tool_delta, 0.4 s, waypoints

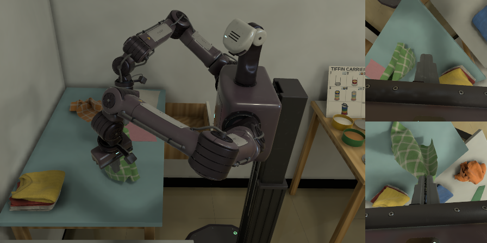R -185 717 1027, 0 97 -26, 78 -16 -60, 2. L -178 717 768, -1 97 26, -75 17 -64, 0. Base. Camera 1868, 2 57 82, 100 -4 0

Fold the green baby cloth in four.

R498501489500500500498 L499499513504491508515 B500500500
